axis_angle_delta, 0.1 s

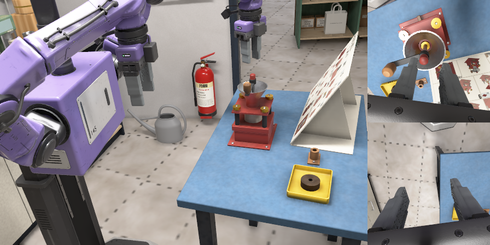R 340 -153 368, 0 0 -100, 0 100 0, 66. L 556 264 291, 0 1 -100, 62 78 1, 36. Base. Camera 634 -855 710, -24 83 -50, 97 22 -11

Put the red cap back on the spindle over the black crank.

right position: 0.0 0.1 0.0
left position: -1.8 5.2 1.8; rotation: -0.16 0.99 -0.05 0.2
base: 0.0 0.0 0.0
